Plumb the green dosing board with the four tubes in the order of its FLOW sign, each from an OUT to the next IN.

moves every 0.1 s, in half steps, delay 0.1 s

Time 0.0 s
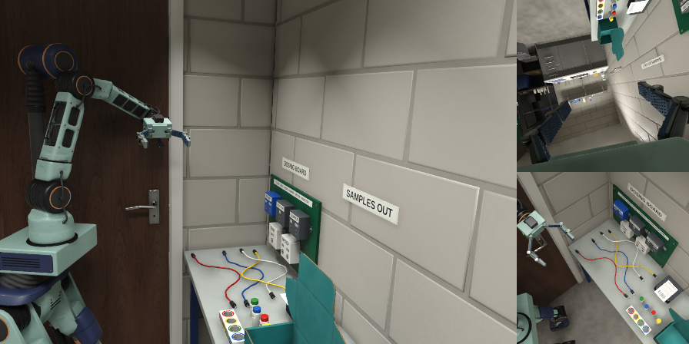C510 R426544603545530416589499547138e354496588

hold
B504499500
B516498500
B531496500
B545495500
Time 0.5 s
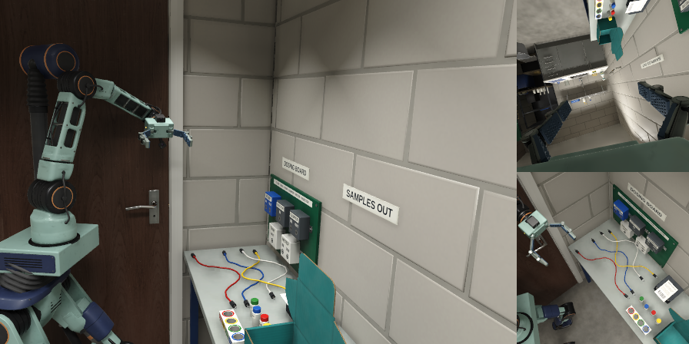C510 R429543602545529416588499547138e356496587

B554494499
B557493499
B554493500
B547494500
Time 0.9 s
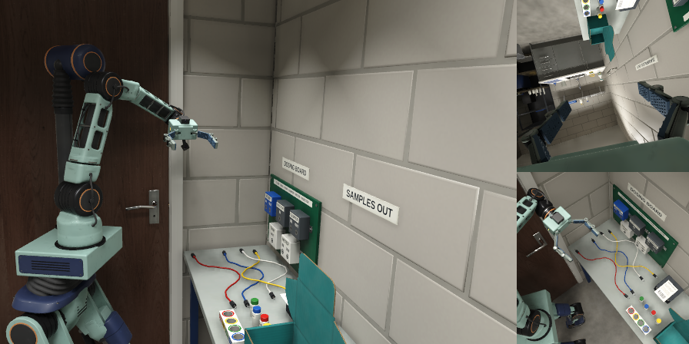C510 R454544597544530416589499546138e378496583

B538495500
B524497500
hold
hold
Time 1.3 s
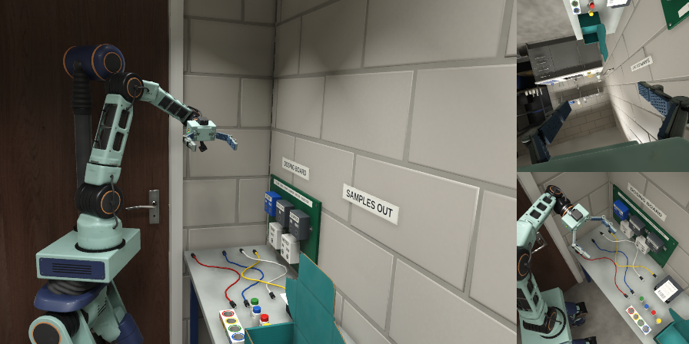C510 R468544595544530415589499546138e395496580

hold
hold
hold
hold
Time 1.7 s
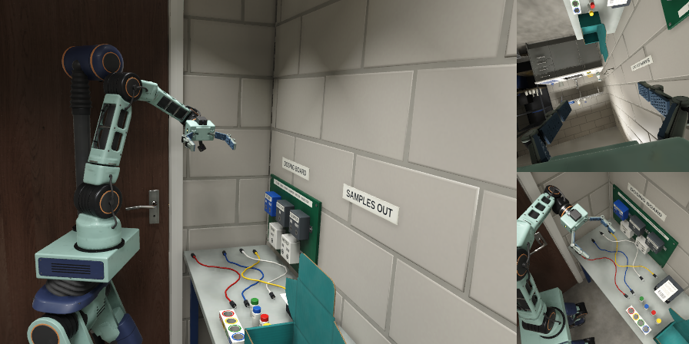C510 R467544595544530415589499546138e395496580

R500502500501500498497
R508512501506502494500
R515522499512506487491
R521534498517508478500
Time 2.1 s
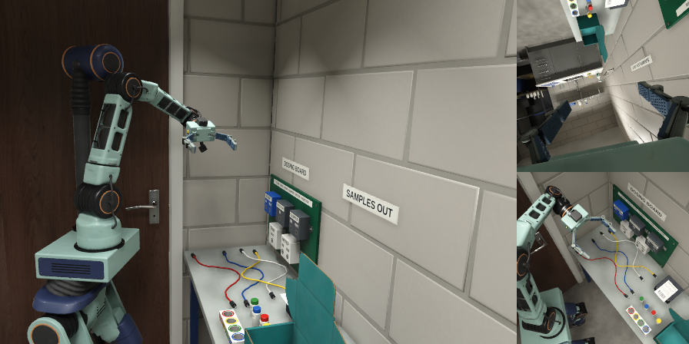C510 R468545595545531416589495545138e395497581

R528542498521510473486
R530544497524510472500
R530544497526510472484
R528544498526510472500
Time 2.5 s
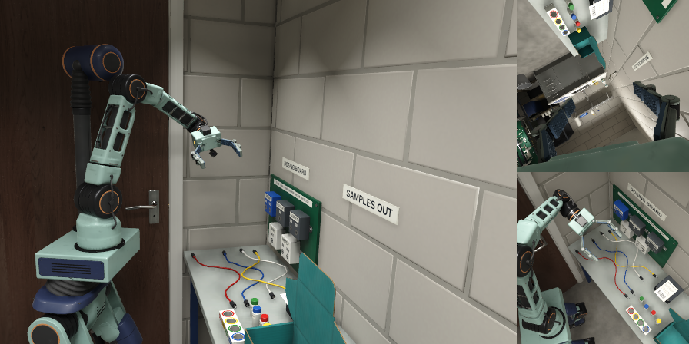C510 R474555594545535418589470535119e398498583

R528544498525512474494
R528546498525512474500
R530546499525512474494
R528544498525514474500
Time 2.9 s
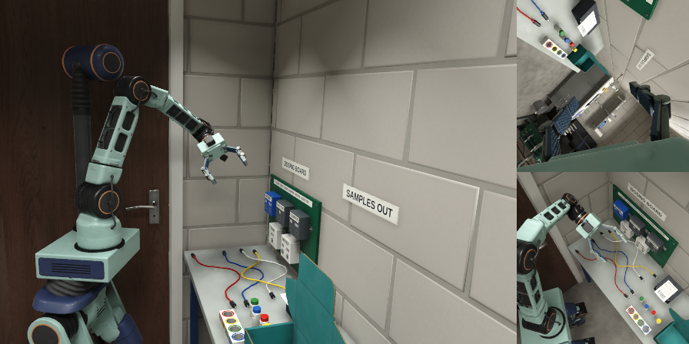C510 R481564594545541420583447519111e401499585

R530544499525514474495
R530544499525514474500
R528544498525514474494
R528544498525514474500
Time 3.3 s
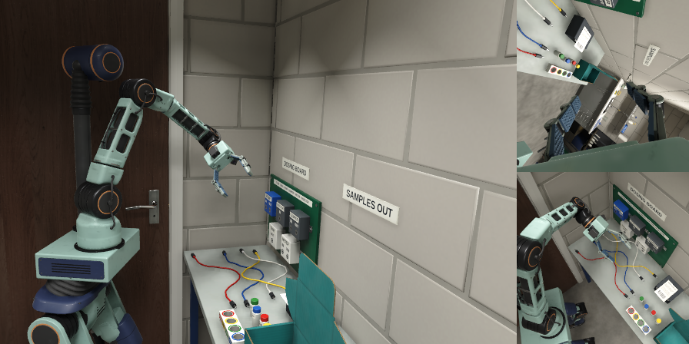C510 R487574594544546423571429499101e404501587

R528544498524516476494
R530546499524516476500
R530544499525516474495
R528544498524518476500
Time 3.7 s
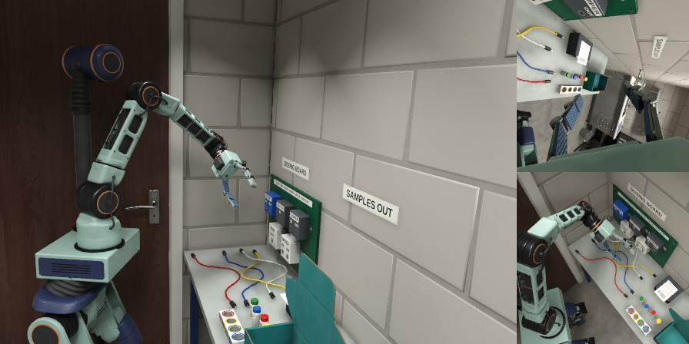C510 R494584593544551427555420477089e408503590

R528544498524518476495
R528546498524518476500
R528544498524518478495
R528544498524518478500
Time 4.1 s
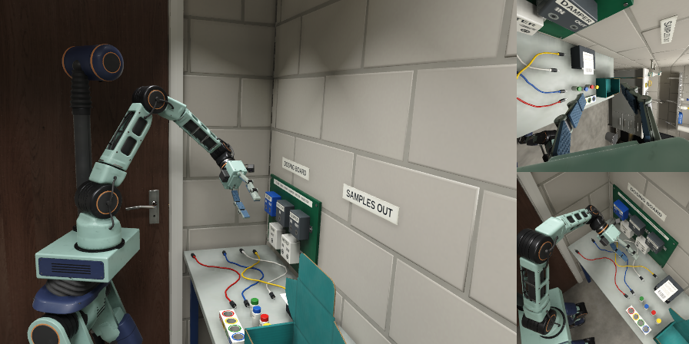C510 R500594593544556430534417455079e413506593

R530544499524518476494
R530544499524520478500
R530544499524522478494
R528544496524522478500
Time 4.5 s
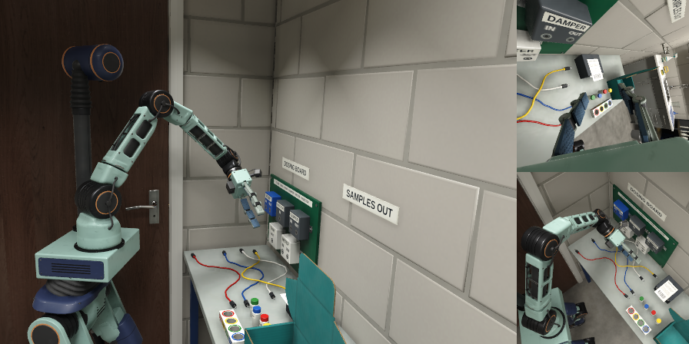C510 R506604592543561433512423437067e417509596

R528544498524520478495
R528544498523520480500
R528544498525522481495
R528544498525522481500
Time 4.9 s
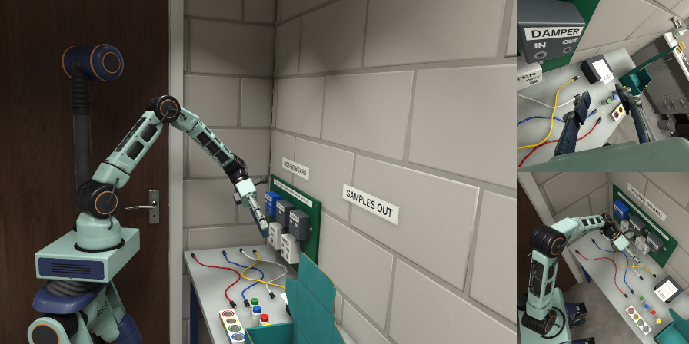C510 R513614592542565437489435425057e422514599

R528542498523522480495
R528544498523524480500
R530544497523524480495
R528546496523524482500
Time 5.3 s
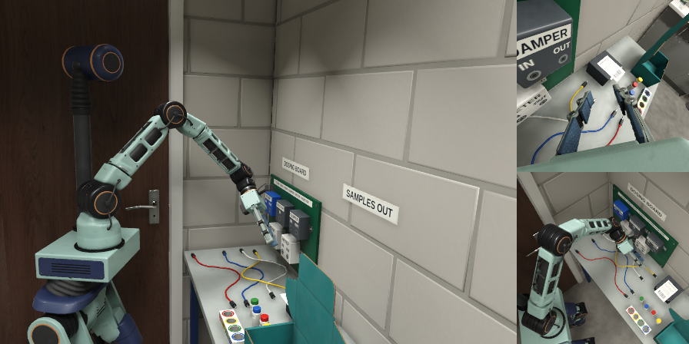C510 R519623592542570442465453419047e428519601

R528550498523524482495
R530552497523524482500
R529554495524526483496
R530558493524526485500
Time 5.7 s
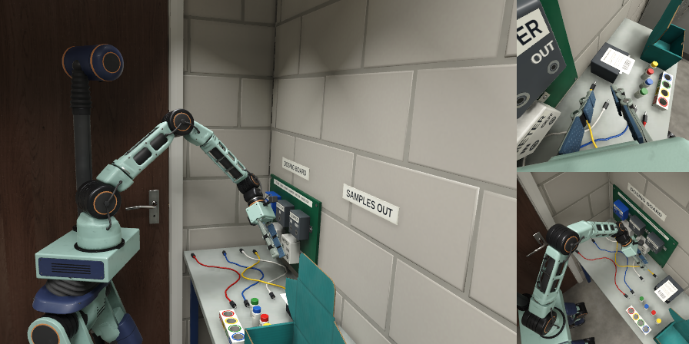C510 R526635591541574446445473421036e434525603

R528568490522526484500
R530578486522524484500
R528580486519522485500
R519566485514516490500
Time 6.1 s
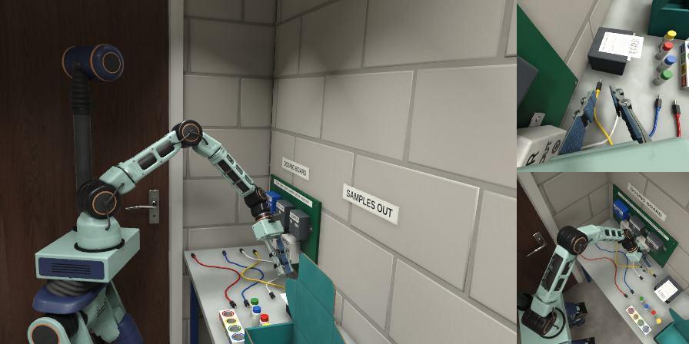C510 R532650588540578451428493431034e441535605

R512548489508510494497
R504522493505504497500
R501504498
hold
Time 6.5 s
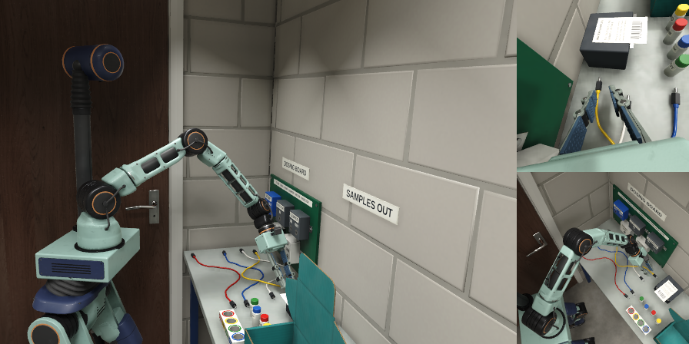C510 R535659586539579453423500436031e445542606

R499500502
hold
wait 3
R513510494
R525522487
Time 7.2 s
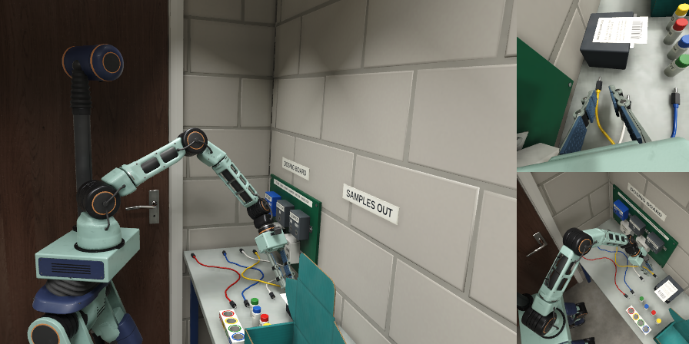C510 R535659586539579453423500436031e445542606

R531532483
R529534480
R520528483
R510516488501500498500
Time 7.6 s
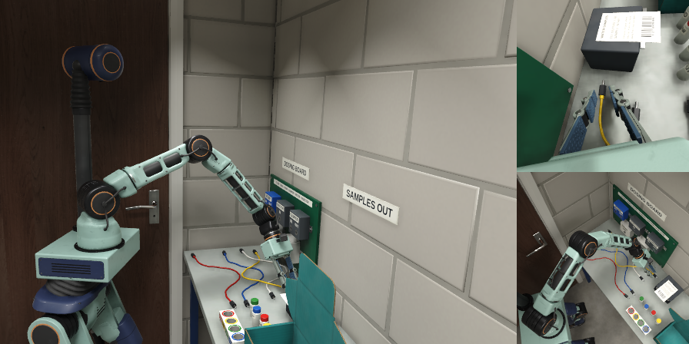C510 R540665583539579453423499436031e450548604

R505506497
hold
hold
R500502500500500500469
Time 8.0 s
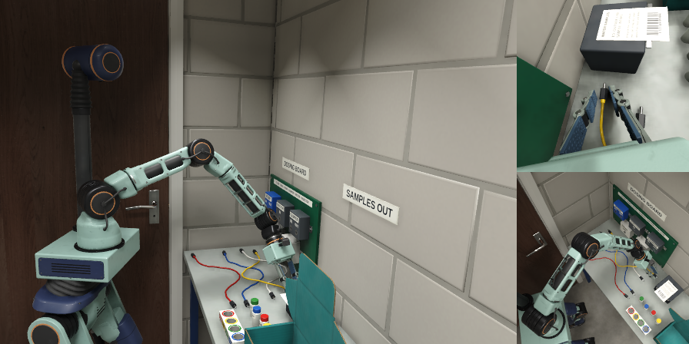C510 R542667581540579453423500436031e452551604

hold
hold
hold
hold
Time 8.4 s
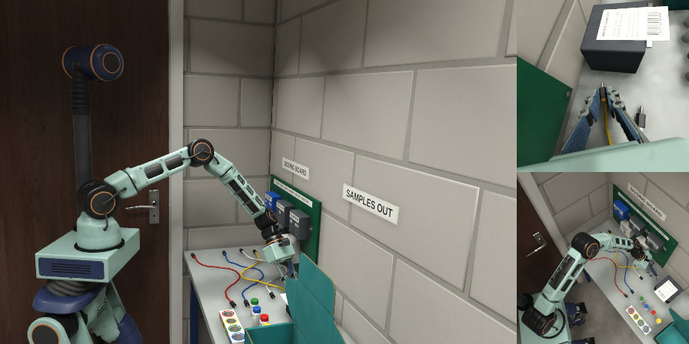C510 R542667582540579453423500436017e452551604

hold
hold
hold
R492492504500496500500
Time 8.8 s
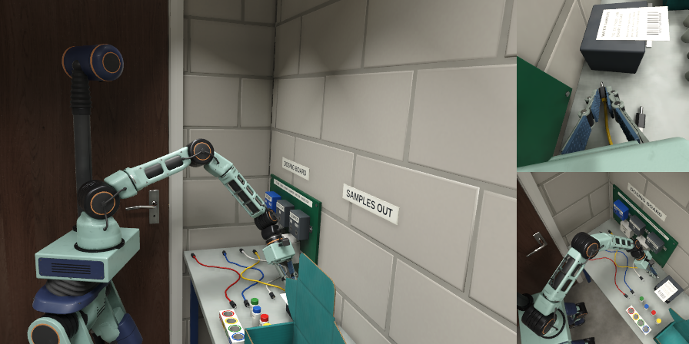C510 R542667581540579453423500436015e452551604

R482486509500492500500
R474490517500488500500
R469502519500488500500
R476508515499492502500
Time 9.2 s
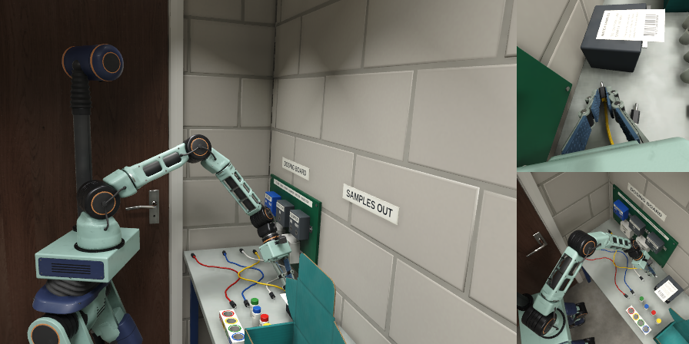C510 R539665583542579455427500432015e448547606

R489508509499494502516
R495506503
R498504499
hold
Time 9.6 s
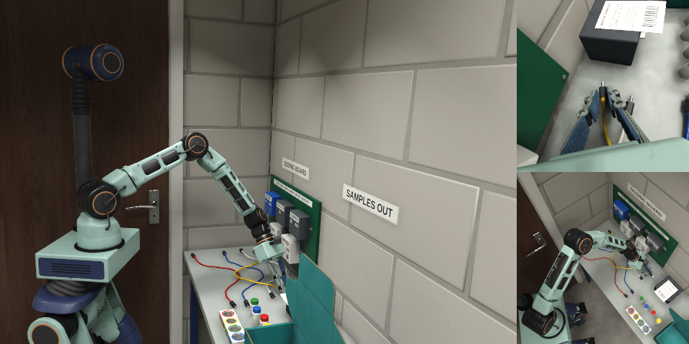C510 R535667586544579457431500428025e446546608

R499498502
R493484510504506501500
R486468519507512504500
R488462519510518509500
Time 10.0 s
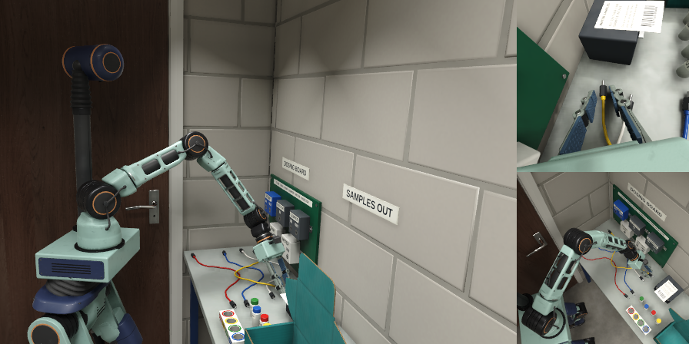C510 R534666587543579457429500429031e445544608

R493464517513524512500
R496474513513522511500
R497482510510516509500
R500490506505510506500
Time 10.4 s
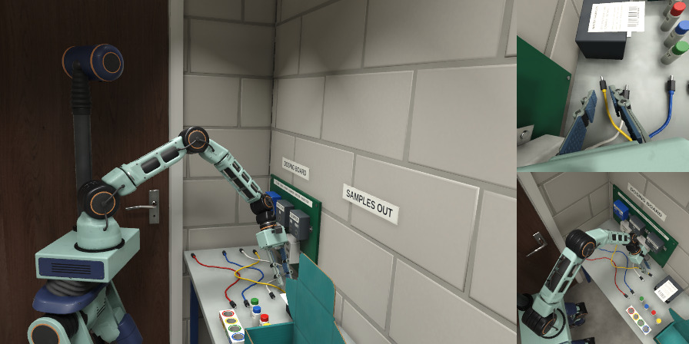C510 R532659590532585458420501439031e448539600

R501498503
hold
hold
hold
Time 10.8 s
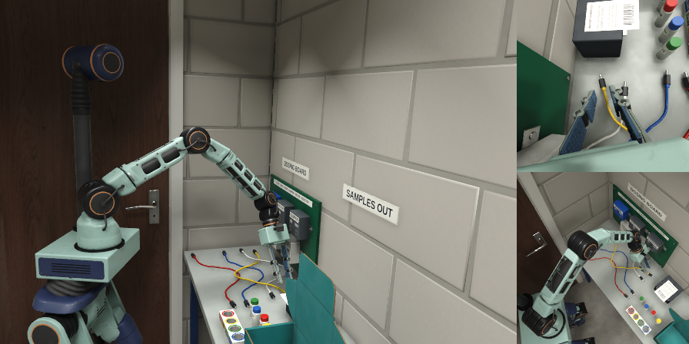C510 R532657591527587459417500445031e449539599

R505514491504500501500
R512528483506500502500
R516538476505500504500
R514540477505500504500
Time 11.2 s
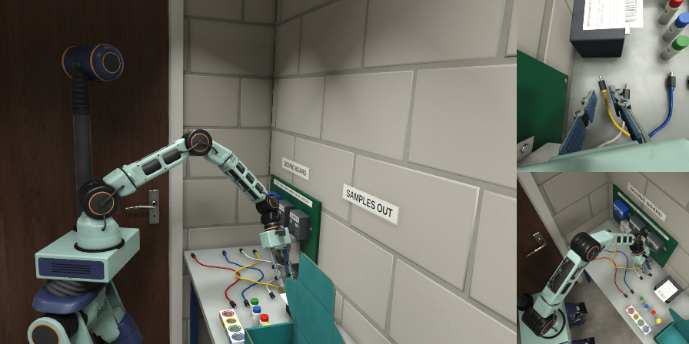C510 R534661589526589462417500445031e451541597

R509532484
R506520489
R503508497
hold
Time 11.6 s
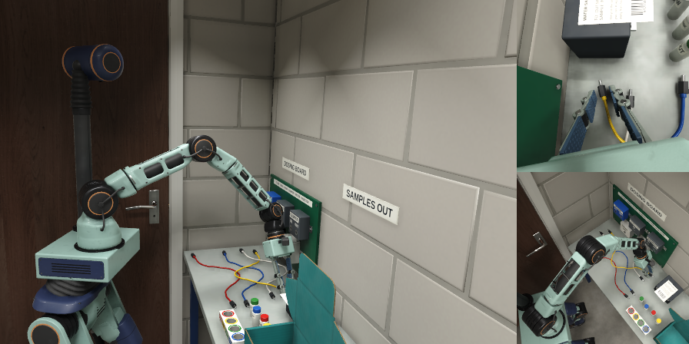C510 R536667585524590463417500445031e455545594

R500502500500500500469
hold
hold
hold
